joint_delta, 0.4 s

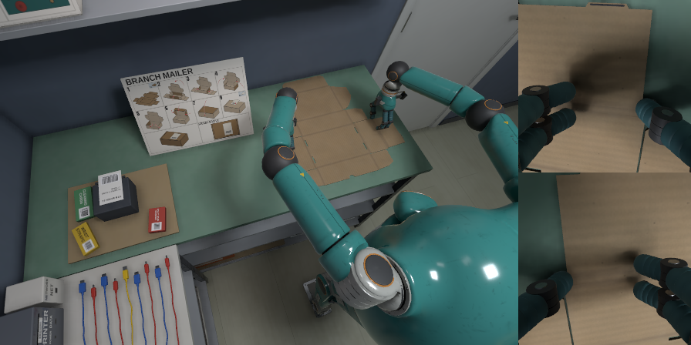R joints 83 39 -75 51 94 -89 -152, 568 -224 22, -16 1 -99, -99 1 16, 47, tips 0 -33 145, 12 30 146, -12 30 146. L joints 91 37 -93 51 108 -82 -151, 569 190 22, -15 0 -99, 99 -1 -15, 46, tips 0 33 146, 12 -30 147, -12 -30 147. Torso joints 486. Base. Camera 27 478 959, 43 -15 -89, -30 -95 1

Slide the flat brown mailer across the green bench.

R501481497462504490480494t500506501i500500500m500500500 L497483500465506486481496t500497500i500500500m500500500 T499 B437500500
